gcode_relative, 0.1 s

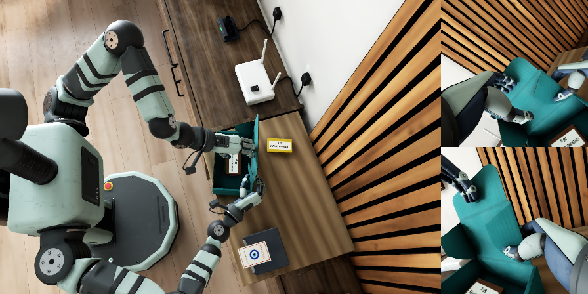R 591 -33 124, 23 94 -25, 95 -17 27, 10, tips 13 26 104, 18 49 105, 4 48 105, -10 56 102. L 554 15 220, 42 -7 -91, -89 16 -42, 62, tips 12 -2 104, 18 -76 105, 3 -77 105, -10 -77 103. Base. Camera 450 -268 1135, 5 33 -94, 99 -15 0

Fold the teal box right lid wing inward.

T1 G91 G1 X0.0 Y0.0 Z0.0 A0.0 B0.0 C0.0 S8.7
